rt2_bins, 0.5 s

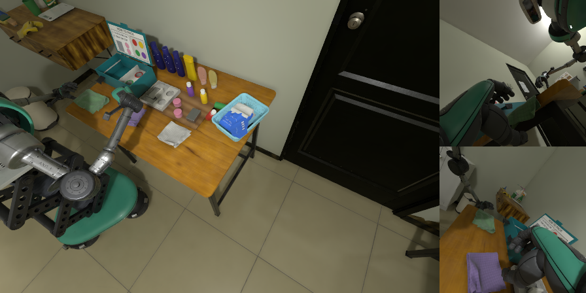R 438 -266 853, 15 40 -90, 32 85 43, 40, tips 15 20 124, 21 74 125, 4 75 125, -12 75 122, -27 77 109. L 446 220 705, 16 -96 -22, -4 21 -98, 74, tips 15 -2 124, 21 -91 126, 4 -91 125, -13 -92 122, -27 -93 108. Base. Camera 98 -1014 1528, 42 30 -86, 47 -88 -7

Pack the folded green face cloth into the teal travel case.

0 128 128 128 128 128 128 150 128 128 128 128 128 128 128 128 128 128 128 128 128 128 128 131 104 130 128 128 128 58 128 128 128 128 128 128 128 128 128 128 128 128 128 128 128 128 128 128
